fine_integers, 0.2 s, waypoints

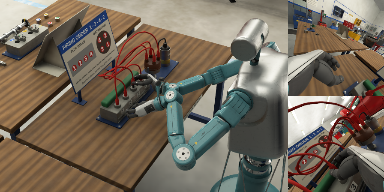R 696 74 935, 84 53 -9, 53 -85 -3, 12, tips 15 34 124, 23 61 124, 6 61 125. L 546 342 1004, 80 -26 -54, -22 -97 12, 27, tips 15 -26 124, 24 -68 125, 6 -68 126. Base. Camera -290 1657 2339, 39 -67 -63, -87 -50 -1
69583,7395,93537,-19984,-5458,-18104,1206,1490,3354,12406,2299,6065,12449,587,6056,12465,54633,34177,100425,25691,-2050,13799,2727,1532,-2579,12434,2374,-6821,12502,602,-6792,12561,0,0,0

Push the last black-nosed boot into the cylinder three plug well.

69499,7421,91910,-19971,-5446,-18112,20,1890,6204,11157,2097,4555,11842,587,4656,11765,54735,34097,100398,25693,-2049,13795,2719,1556,-2528,12431,2372,-6828,12500,600,-6796,12560,2,63,2
